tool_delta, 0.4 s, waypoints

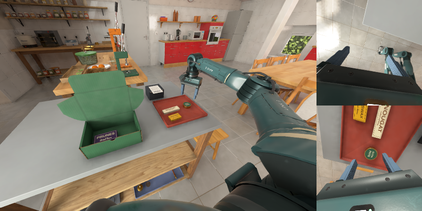R 190 339 577, 1 100 0, -78 0 62, 74. L -577 260 -6, 0 100 0, 90 0 43, 110. Base. Head -26 36. Camera 447, 0 59 81, 100 0 0

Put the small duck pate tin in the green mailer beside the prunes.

R482503580500500500500 L500500500 B500500500 E500500
